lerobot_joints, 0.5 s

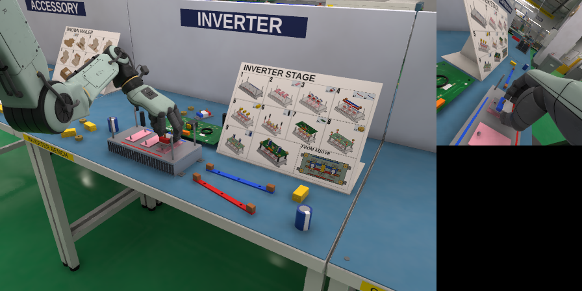R joints -14 13 85 -43 -108 107, 549 -39 85, 9 -13 -99, -20 -97 11, 29, tips 20 31 148, 31 79 150, 8 79 150, -13 52 67. Torso joints 763. Base. Camera -223 -502 517, 82 32 -46, 37 -93 0
{"j1.pos": -14.0, "j2.pos": 12.6, "j3.pos": 84.9, "j4.pos": -43.4, "j5.pos": -108.0, "j6.pos": 107.4, "grip.pos": 25, "thumb_x.pos": 19.7, "thumb_y.pos": 31.1, "thumb_z.pos": 148.3, "index_x.pos": 30.6, "index_y.pos": 79.2, "index_z.pos": 149.7, "middle_x.pos": 8.3, "middle_y.pos": 79.4, "middle_z.pos": 149.6, "ring_x.pos": -13.4, "ring_y.pos": 51.6, "ring_z.pos": 67.2, "t1.pos": 763.4, "forward.pos": 0.0, "left.pos": 0.0, "turn_left.pos": 0.0}

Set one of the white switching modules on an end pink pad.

{"j1.pos": -14.0, "j2.pos": 12.6, "j3.pos": 83.3, "j4.pos": -43.0, "j5.pos": -106.7, "j6.pos": 108.5, "grip.pos": 12, "thumb_x.pos": 20.4, "thumb_y.pos": 45.2, "thumb_z.pos": 144.7, "index_x.pos": 29.8, "index_y.pos": 72.2, "index_z.pos": 148.2, "middle_x.pos": 8.1, "middle_y.pos": 72.2, "middle_z.pos": 147.4, "ring_x.pos": -13.4, "ring_y.pos": 51.7, "ring_z.pos": 67.1, "t1.pos": 763.5, "forward.pos": -0.2, "left.pos": 0.0, "turn_left.pos": 0.0}
